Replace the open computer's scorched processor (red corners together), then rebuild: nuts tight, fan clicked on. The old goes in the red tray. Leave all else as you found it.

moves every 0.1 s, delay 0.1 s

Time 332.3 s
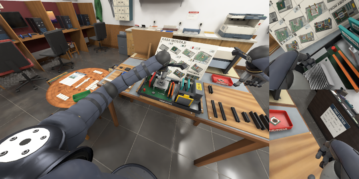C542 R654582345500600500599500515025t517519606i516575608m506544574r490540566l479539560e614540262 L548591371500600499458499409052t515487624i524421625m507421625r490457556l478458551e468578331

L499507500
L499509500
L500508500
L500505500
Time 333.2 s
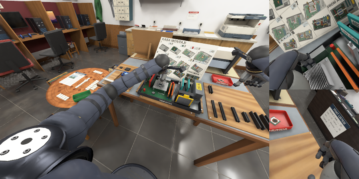C542 R654582345500600500599500515025t517519606i516575608m506544574r490540566l479539560e614540262 L548595372500600499459499409052t515487624i524421625m507421625r490457556l478458551e467580330

Lt500501500i500499500m500499500
Lt500502500i500498500m500498500
Lt500503500i500497500m500497500
Lt500503500i500496500m500496500
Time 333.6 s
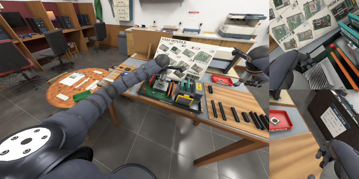C542 R654582345500600500599500515025t517519606i516575608m506544574r490540566l479539560e614540262 L548595372500600499459499409056t515490624i524419625m507419625r490457556l478458551e467580330

Lt500511499i500488500m500489500r500502504l501502503
Lt500508500i500491500m500491500l500501503
Lt500505500i500495500m500494500r500502507l500501504
Lr500500504l500501502
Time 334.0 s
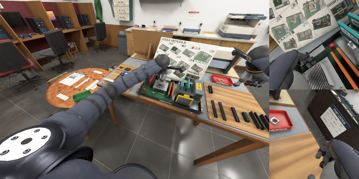C542 R654582345500600500599500515025t517519606i516575608m506544574r490540566l479539560e614540262 L548596372500600499459499409074t515498624i524409625m507410625r490459559l478459553e467580330

Lt500499500r500500503l501503504
L500499500t500499500r500500502l501502503
L500498500r500500502l501501503
L500493500r500500502
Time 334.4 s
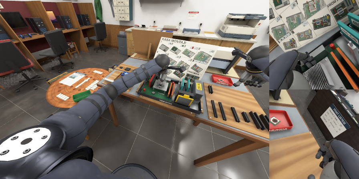C542 R654582345500600500599500515025t517519606i516575608m506544574r490540566l479539560e614540262 L548595372500600499459499409075t515499624i524409625m507408625r490459563l478462557e467580330

L500488499r500500502
L500485499l500499501
L500486500r500501501
L499491500
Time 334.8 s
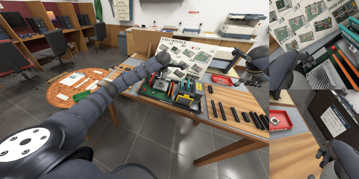C542 R654582345500600500599500515025t517519606i516575608m506544574r490540566l479539560e614540262 L548591371500600499459499409075t515498624i524409625m507408625r490459566l479461559e468578331

hold
hold
hold
hold
L495489501
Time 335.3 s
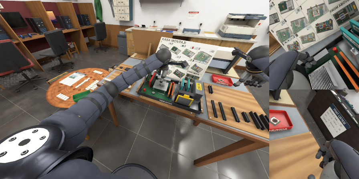C542 R654582345500600500599500515025t517519606i516575608m506544574r490540566l479539560e614540262 L548589371500600499459499409075t515498624i524409625m507408625r490460566l479461559e468577331

L487479503
L473476506
L461479508
L453485510
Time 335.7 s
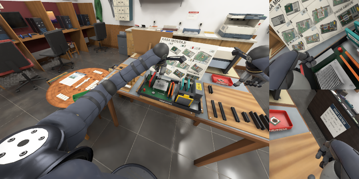C542 R654582345499600500599501515025t517519606i516575608m506544574r490540566l479539560e613540262 L542582373500600499459499409075t515498624i524409625m507408625r490460566l479461559e465574333

L451491510e460499502
L451497510500500500500e457502499
L451500510e458504496
L451507510e458507493
